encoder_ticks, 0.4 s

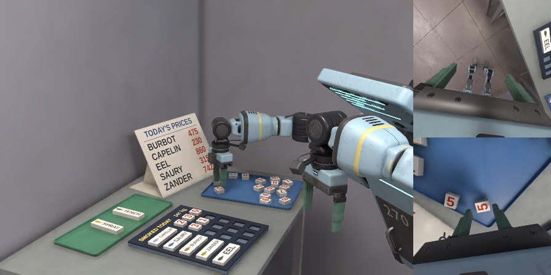R joints -15 89 43 77 89 -89 -20, 385 -690 49, 1 -1 -100, -10 100 -1, 46. L joints 145 23 -89 102 -63 96 -100, 428 62 249, 0 0 -100, 0 -100 0, 110. Torso joints 393. Base. Camera 1025 956 741, -32 -90 -28, -94 33 0
1876,3060,2536,2922,3059,1033,1826,46,3700,2314,1036,3203,1332,3144,910,110,393,0,0,2048

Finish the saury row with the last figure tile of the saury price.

1860,3066,2514,2919,3072,1069,1828,46,3700,2314,1036,3203,1332,3144,910,110,393,0,0,2048
